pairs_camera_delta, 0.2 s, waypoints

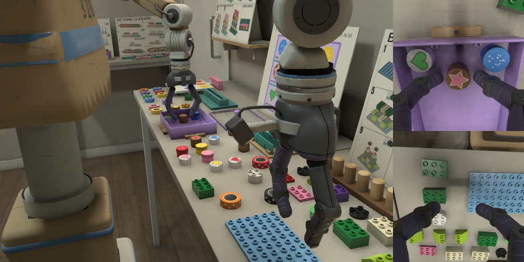R 120 105 426, 5 94 33, -26 -31 91, 43, tips 0 -30 146, 0 29 146. L -42 -52 1165, 5 94 33, 96 -13 23, 36, tips 0 27 146, 0 -26 147. Base. Camera 363, -5 -94 -33

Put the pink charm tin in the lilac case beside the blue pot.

R: position x=+0 y=+0 z=+0 rotation rx=+0.1 ry=+0.0 rz=-0.1 grip=+1 thumb thumb_x=+0 thumb_y=+1 thumb_z=-1 index index_x=+0 index_y=+0 index_z=+0 | L: position x=+1 y=+2 z=-3 grip=+1 thumb thumb_x=+0 thumb_y=+1 thumb_z=+0 index index_x=+0 index_y=-1 index_z=+0
